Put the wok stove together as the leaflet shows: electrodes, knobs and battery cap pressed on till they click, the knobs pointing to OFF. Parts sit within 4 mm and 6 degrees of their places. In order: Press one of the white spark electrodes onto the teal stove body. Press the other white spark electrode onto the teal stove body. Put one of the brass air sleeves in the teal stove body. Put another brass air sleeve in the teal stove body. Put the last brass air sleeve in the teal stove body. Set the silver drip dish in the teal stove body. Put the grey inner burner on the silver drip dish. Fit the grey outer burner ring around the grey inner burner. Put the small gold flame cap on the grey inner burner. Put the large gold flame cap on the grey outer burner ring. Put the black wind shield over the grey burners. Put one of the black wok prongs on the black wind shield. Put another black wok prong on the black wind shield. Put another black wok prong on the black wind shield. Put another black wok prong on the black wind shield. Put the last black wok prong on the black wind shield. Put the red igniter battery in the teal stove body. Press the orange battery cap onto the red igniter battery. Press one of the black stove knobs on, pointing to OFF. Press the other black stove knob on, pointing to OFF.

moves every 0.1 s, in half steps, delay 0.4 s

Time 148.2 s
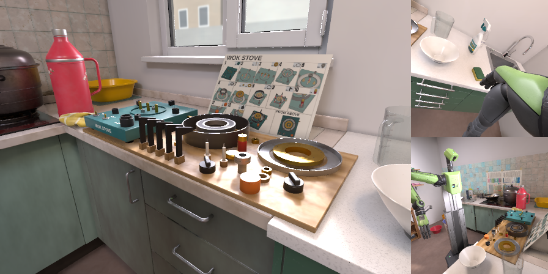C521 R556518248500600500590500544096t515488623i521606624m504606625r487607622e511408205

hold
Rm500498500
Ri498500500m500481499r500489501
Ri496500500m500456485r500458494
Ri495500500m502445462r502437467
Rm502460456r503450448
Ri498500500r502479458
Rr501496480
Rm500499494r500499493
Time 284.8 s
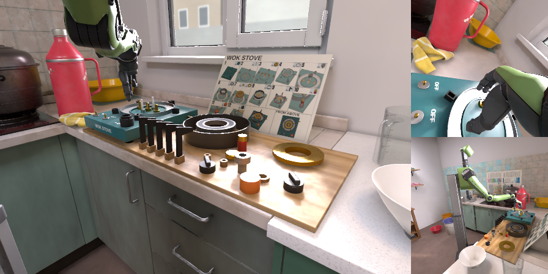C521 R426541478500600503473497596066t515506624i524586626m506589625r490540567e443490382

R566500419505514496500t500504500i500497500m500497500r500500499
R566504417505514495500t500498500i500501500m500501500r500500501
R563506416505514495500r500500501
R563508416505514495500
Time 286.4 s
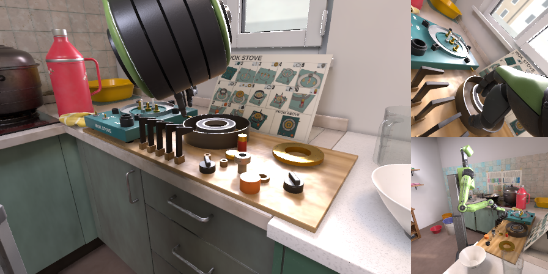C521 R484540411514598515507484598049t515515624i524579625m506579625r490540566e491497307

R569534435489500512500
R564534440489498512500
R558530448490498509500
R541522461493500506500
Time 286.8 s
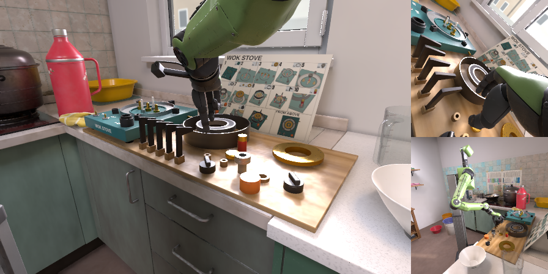C521 R497545396511599512509487599049t515515624i524579625m506579625r490540566e514477298

R525512476495500504500
R511504488
hold
R500500500
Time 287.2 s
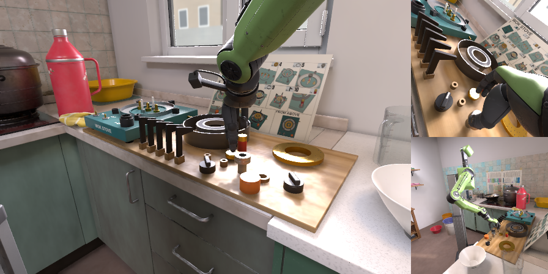C521 R513553381502600503509497600049t515515624i524579625m506579625r490540566e528460300

hold
hold
R501502502500504500500
R501504502500508500500
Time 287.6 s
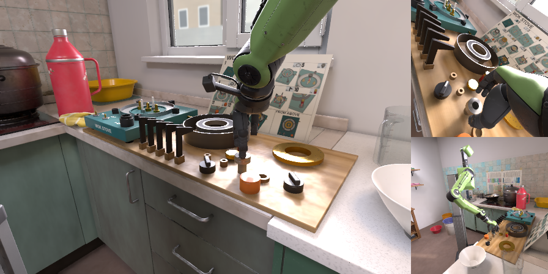C521 R516555377500600501509499600049t515515624i524579625m506579625r490540566e529457301

R501508504500514500500
R502512506500518500500
R503516503500520500500
R501520502500520500500t500505500i500496500m500496500
R499518502500514500500t500506500i500495500m500495500
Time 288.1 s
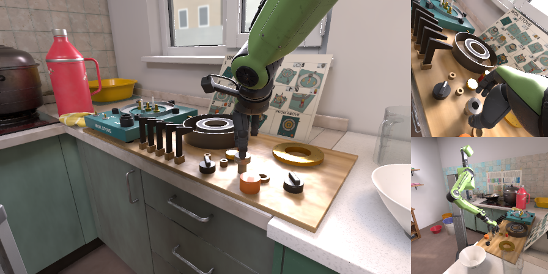C521 R517556378500600501513499599049t515515624i524579625m506579625r490540566e528458300

R498514501499508498500i500495500m500495500
R500508500t500504500i500495500m500495500
R500502500500502500500t500504500i500495500m500495500
Ri500495500m500495500
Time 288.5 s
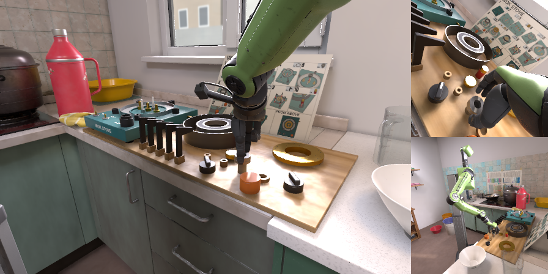C521 R517560378500600501527499596045t515517624i524577626m506577625r490540566e523465297

Rt500499500i500495500m500495500
Rt500504499i500498499m500498499
R500500500t501513497i499495498m500496498r500501498
Rt502522495i499492498m500493497r500500497
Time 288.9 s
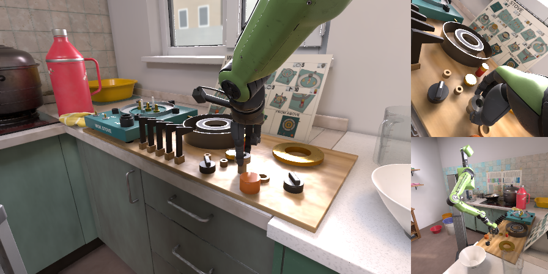C521 R517561378500600501530499595034t515522624i524571626m506571625r490540566e521468296

R500494500500496500500t502522495i499490498m500491497r500500497
R500486500500492500500i499489498m500490497r500500497
R502478499500484500500i498488497r500500497
R501474504501478498500r500500497
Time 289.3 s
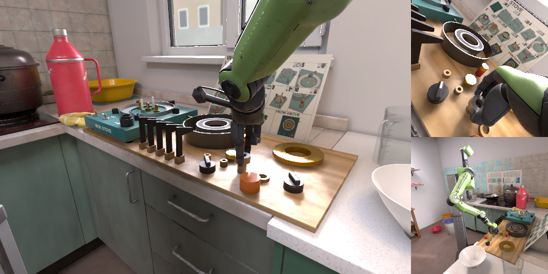C521 R517561378500600501530499595031t515523624i524569625m506569625r490541565e521468296

R491468513501474496500r500500497
R476462525504474493500
R458466549509484489500t501521494i499489497r500501497
R444472572515498485500
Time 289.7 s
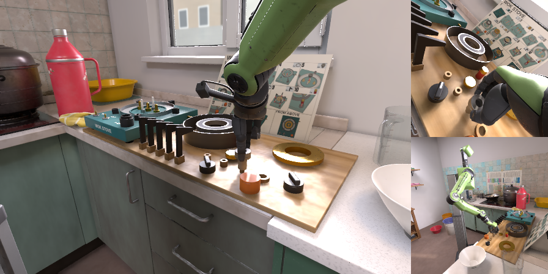C521 R517558378501600501521499598030t515524624i524569625m507569625r490540561e524464298

R436474581515506487500
R435476585514508490500r500501499
R437478586510506493500
R438478588507504496500
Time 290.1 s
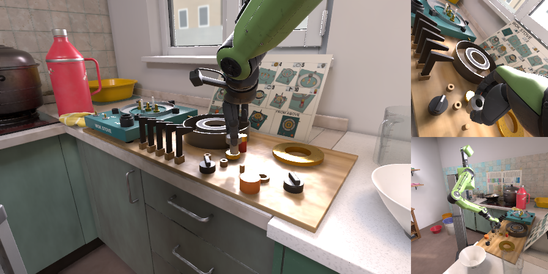C521 R511551387507600507507493600030t515524624i524569625m507569625r490541558e527461301

R438480588503502497500
R440482588
R440484588500496500500
R440486588499494502500
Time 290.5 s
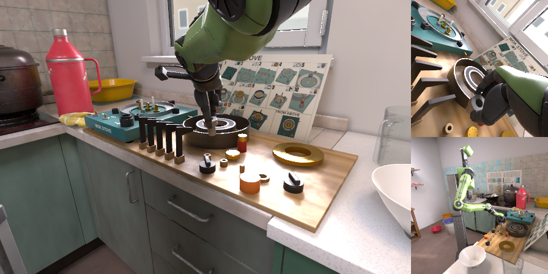C521 R497545405515598515511484598030t515524624i524569625m507569625r490542556e508485302

R440490590497494503500
R440490590495492504500
R440488588495490505500
R438486588495490505500
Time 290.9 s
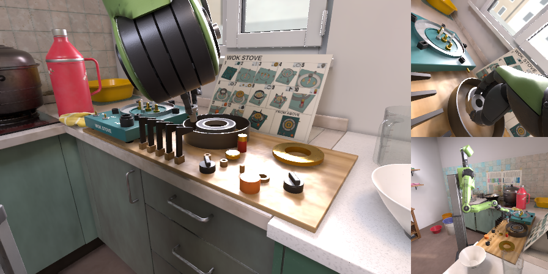C521 R484542425515598515510483598030t515524624i524569625m507569625r490542556e487502318

R437484586493490506500
R439482586494490508500
R437482586494490508500
R437484586493490506500
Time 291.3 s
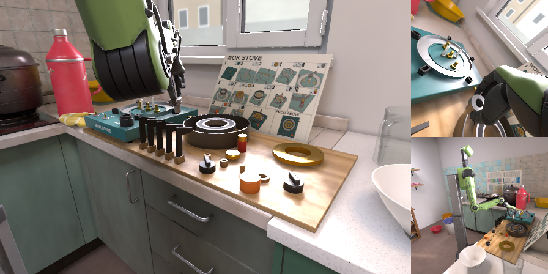C521 R471539445511599512504487599030t515524624i524569625m507569625r490542556e471507340

R438490588493490506500t503521494r500501499
R439496586493490506500
R442506575493492506500
R449512562495494505500
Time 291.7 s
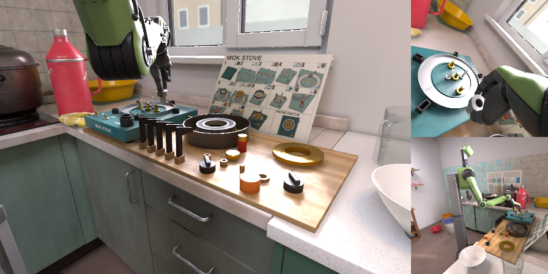C521 R457536464505600507496493600030t515524624i524569625m507569625r490542556e460503361

R466512541499496502500
R479508521500496500500
R491506507500498500500
hold
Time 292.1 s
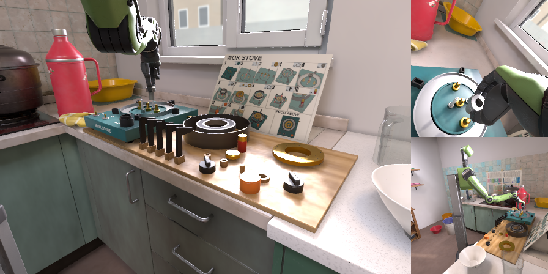C521 R444536481501600502490499599030t516524624i524569625m507569625r490543555e453492382

hold
R499504498
R499508496502498499500
R498512494
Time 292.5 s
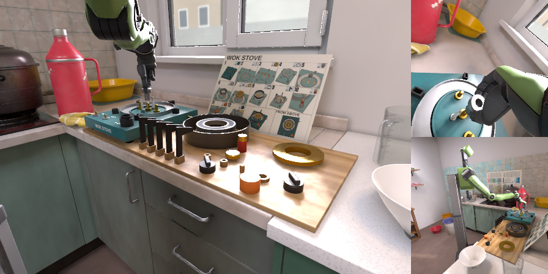C521 R440538486500600501487499599030t516524624i524569625m507569625r490543555e451485389

R499514496
R499518498
R500524500
R500524500
R502520499
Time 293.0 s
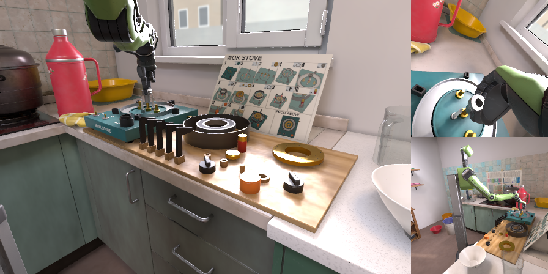C521 R440539485500600502487498599030t516524624i524569625m507569625r490543555e451486388

R502510499
hold
hold
R500502500
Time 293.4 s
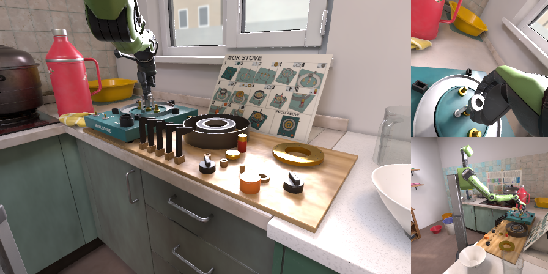C521 R440544485500600501487499599030t516524624i524569625m507569625r490543555e451486388

Rt501516496i499492498m499493498
R500502500500500500500t500505499i500497499m500498499
Rt500499500i500501500m500501500
R500500500t500498500i500502500m500502500
Rt500497500i500503500m500503500
Rt500496500i500504500m500504500
R500498500t500495500i500505500m500505500r500498505
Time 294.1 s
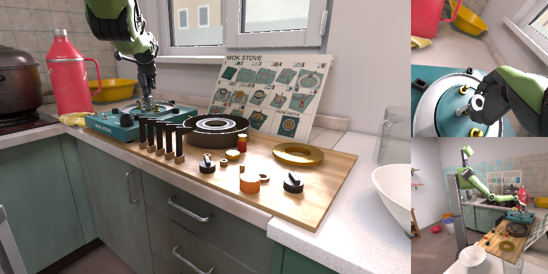C521 R440545485501600502487498599030t516524624i524569625m506569625r490543555e451486388

R500492500m500504500r500497506
R500484500t499500500i499500500m500501500r500497507
R503468497m500499500r500499506
R512456490500502500500i500499500
R534462472504506499500t500501500
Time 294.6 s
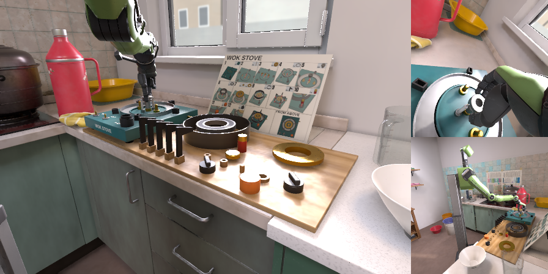C521 R440545485501600502487498599042t516518624i524575625m506575625r490542558e451486388

R553476452507508496500r500500501
R565492436509510495500
R569504428509512493500r500500501
R569514427509512493500
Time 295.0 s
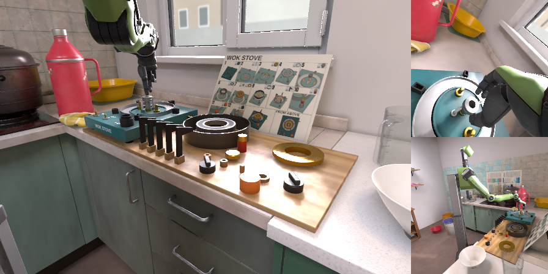C521 R442538483501600502488498599041t515518624i524575625m506575625r490540565e451488386

R567516429509512493500
R567518427507510494500
R567520427507510494500
R567518427507510494500
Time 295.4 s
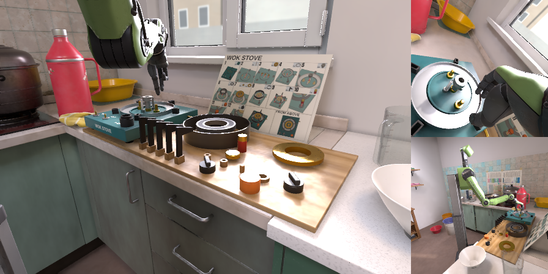C521 R457537469505599509495491600041t515519624i524575625m506575625r490540566e457499371

R565516430507510494500
R561514435507508494500
R555512443505506495500
R539508460503504497500
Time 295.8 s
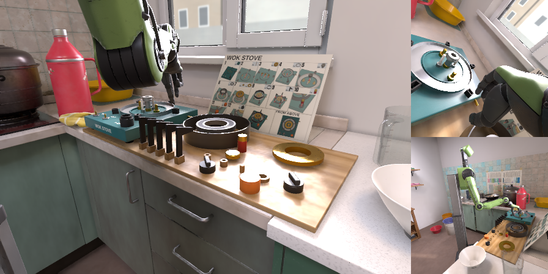C521 R471541453511598514503485599041t515519624i524575625m506575625r490540566e467505352

R522504475502504499500
R512502490
hold
R500500500
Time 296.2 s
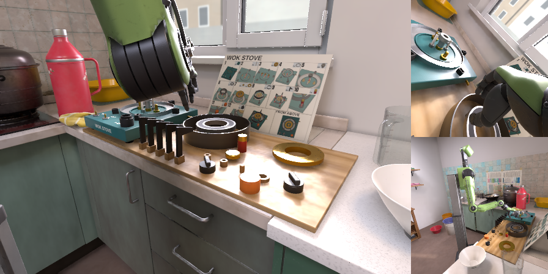C521 R483543441515597518508481598041t515519624i524575625m506575625r490540566e478506336

hold
B500500501
B500500510
B500500526
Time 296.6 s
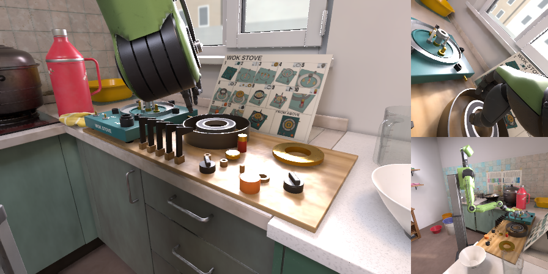C521 R486544438516597519509480597041t515519624i524575625m506575625r490540566e482505332

R499500502 B500500544
R497500503 B500500556
B500500562
R498500501 B500500561
B500500554
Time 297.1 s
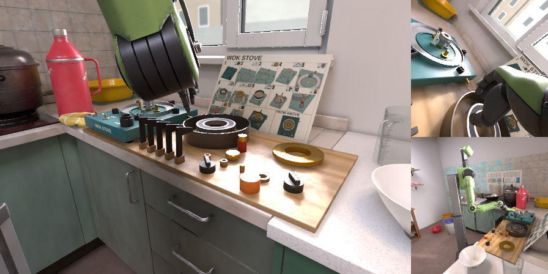C521 R482544440515597519506480598041t515519624i524575625m506575625r490540566e481505334

B500500541
B500500523
R502500499
R504500499
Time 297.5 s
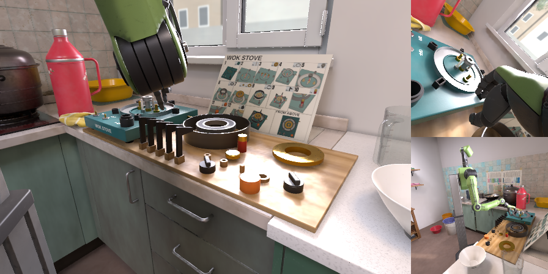C521 R461544449512597521491480598041t515519624i524575625m506575625r490540566e476505346

hold
hold
hold
R509502495
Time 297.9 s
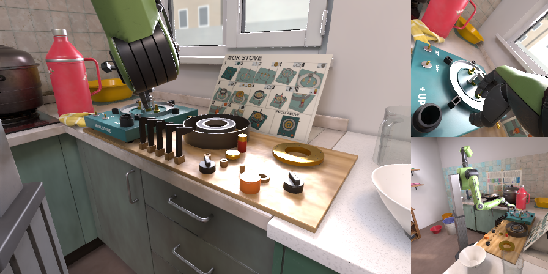C521 R446544454510597522480480596041t515519624i524575625m506575625r490540566e473505351

R521504488502502499500
R541506476502504499500
R559508467501504498500
R574510460503504497500
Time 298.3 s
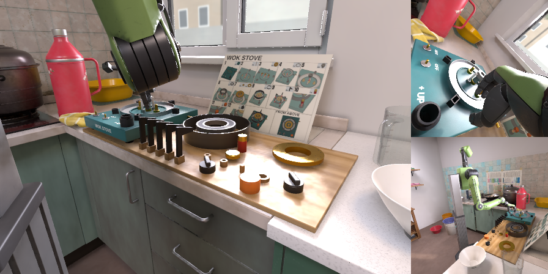C521 R447544453510597522481480596041t515519624i524575625m506575625r490540566e473505350

R583510456502504499500
R587510455502504499500
R588510458500502500500
R589510460498502501500
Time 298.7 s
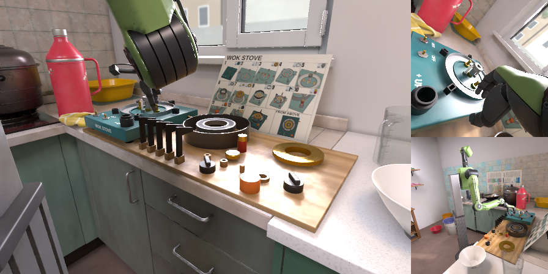C521 R455545449511597523483479596041t515519624i524575625m506575625r490540566e482502346

R589510462494502500500
R590514464494500500500
R589518469492500502500
R580522475495500504500
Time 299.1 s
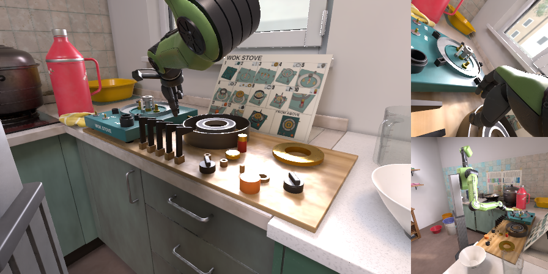C521 R474547439512596524485478596041t515519624i524575625m506575625r490540566e503490338

R570524482496500501500
R549520488498500501500
R527514492
R512508497
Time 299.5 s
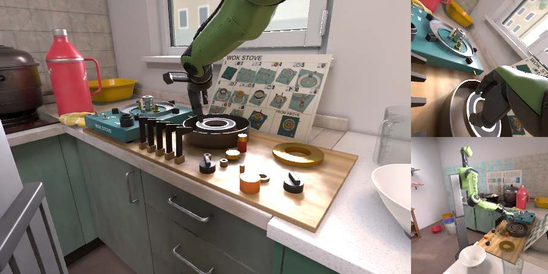C521 R491550432511597520485482597041t515519624i524575625m506575625r490540566e519473338

hold
hold
hold
hold
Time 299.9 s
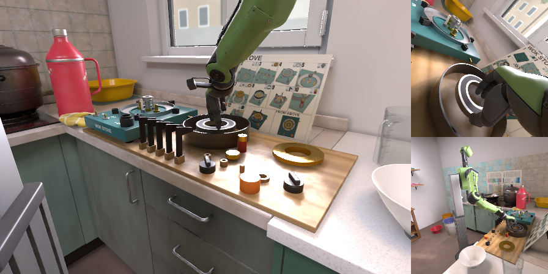C521 R505555428509598517486484598041t515519624i524575625m506575625r490540566e523468339

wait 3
R498504501500504500500
R498510501500506500500
R500518500500508500500
R500524500500510500500t500504500i500496500m500496500
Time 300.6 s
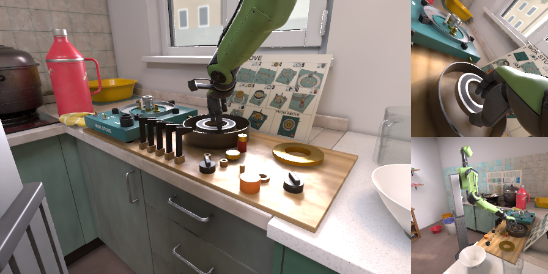C521 R505555428510598518486484598041t515519624i524575625m506575625r490540566e523468339

R498522501500508500500t500505500i500495500m500495500
R498516501500504500500i500495500m500495500
R500510500t500504500i500495500m500495500
Rt500504500i500495500m500495500
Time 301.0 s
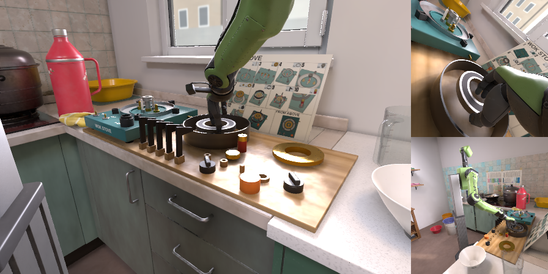C521 R505558428510598517491484598041t515519624i524575625m506575625r490540566e520472338

Rt500504500i500499500m501500500
Rt500504500m500501500
Rt500506499i499495499m500496499
Rt502520494i498486497m499488496r500500498
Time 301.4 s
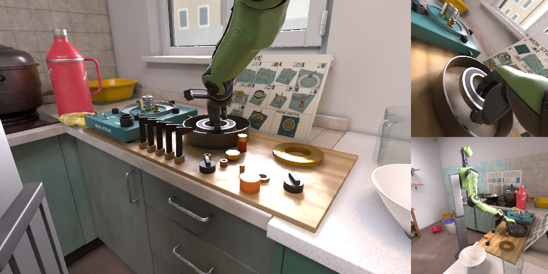C521 R505561428511598516493484599029t515524624i524569626m506569625r490540566e517476337

R500496500t504532486i497479493m499481492r500500497
R501490502501500502500t504536484i497479493m499481492r500500497
R501480502t504536484i497478492m499480492r500500497
R501468502498500501500i498478492r500500497
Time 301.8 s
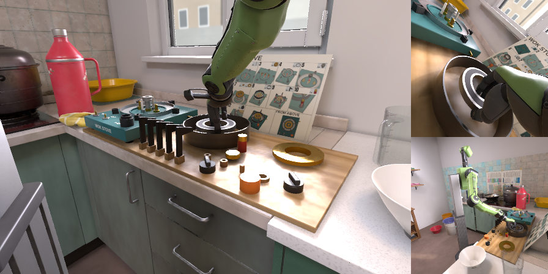C521 R505561428511598516493484599026t515527624i524568626m507568625r490540566e517476337

R498456507m498480491r500500497
R491450513499496498500r500500497
R479444527503498497500
R466440547508506498500r500501497
